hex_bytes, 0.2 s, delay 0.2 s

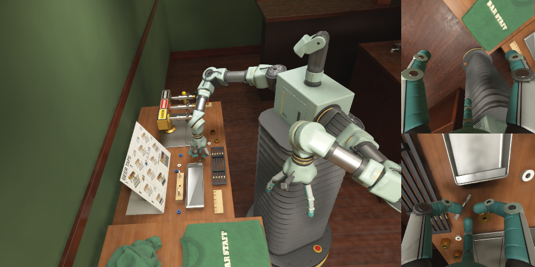R -99 1165 1176, 0 100 0, -78 0 63, 24, tips 0 -20 132, 17 10 132, -17 10 132. L 240 753 570, 0 100 0, -98 0 21, 142, tips 0 82 147, 71 -41 147, -71 -41 147. Base. Camera 1204, -5 65 76, 100 8 0

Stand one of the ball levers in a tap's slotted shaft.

8017FD884800800800D48800800800800800800800800800800800800800800800000800800800800800800800800800800800800
